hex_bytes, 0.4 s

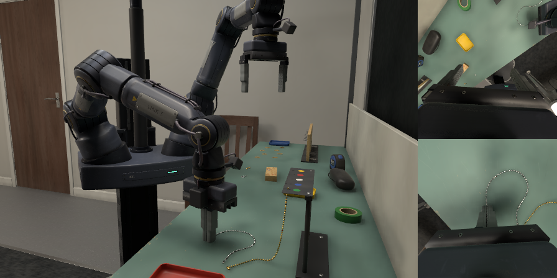R 1 316 607, 0 100 0, 78 0 -63, 1. L 150 5 840, 0 100 0, -91 0 -42, 110. Camera 328, 0 17 99, 100 0 0

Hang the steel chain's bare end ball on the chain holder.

80D8265437FA76F60FFFF800800800800800800000
